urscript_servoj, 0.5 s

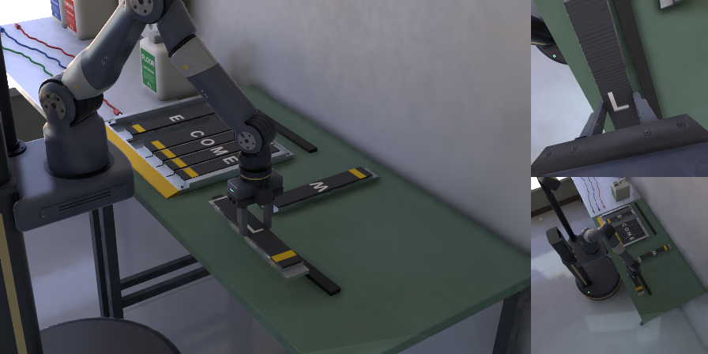R joints 62 47 86 0 46 -148, 284 -417 87, 0 -1 -100, 100 -7 0, 49. Torso joints 556. Base. Camera -513 -1577 1026, 50 71 -50, 82 -57 2
servoj([1.0768, 0.8168, 1.5037, -0.0031, 0.8093, -2.5795])
rq_move(140)
set_torso([0.556])
set_base([0.000, 0.000, 0.0000])

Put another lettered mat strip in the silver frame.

servoj([0.8056, 0.6776, 1.7766, -0.0051, 0.6902, -1.9825])
rq_move(163)
set_base([0.000, 0.000, -0.0001])
